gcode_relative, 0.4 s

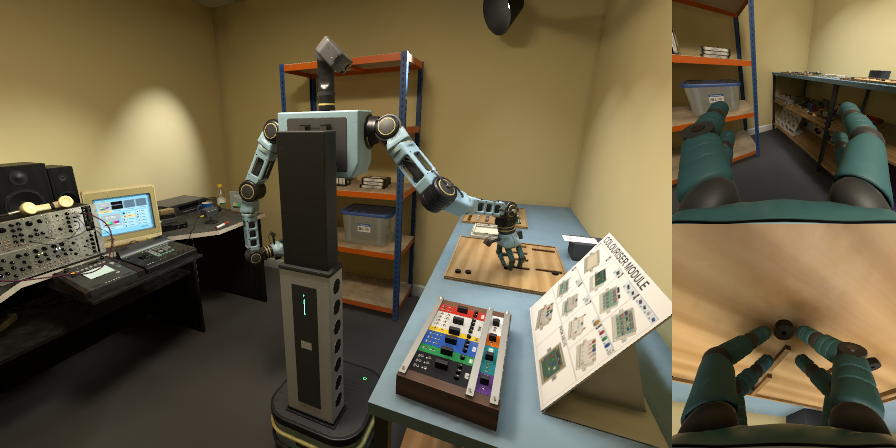R 259 -667 878, 13 -22 -97, 86 51 0, 25, tips 19 -21 131, 19 21 131, -19 21 131, -19 -21 131. L 205 260 847, 83 -54 10, -55 -84 4, 112, tips 19 66 131, 19 -66 131, -19 -66 131, -19 66 131. Base. Camera -1107 -604 1401, 86 43 -28, 44 -90 -2

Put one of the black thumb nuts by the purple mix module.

T1 G91 G1 X0.0 Y0.3 Z0.2 A0.0 B0.0 C0.0 S4.5
T1 M100 (thumb) 0.0 4.3 -0.3
T1 M100 (index) 0.0 -5.3 -0.5
T1 M100 (middle) 0.0 -5.1 0.0
T1 M100 (ring) 0.0 5.7 -0.2
T2 G91 G1 X0.0 Y0.4 Z-0.1
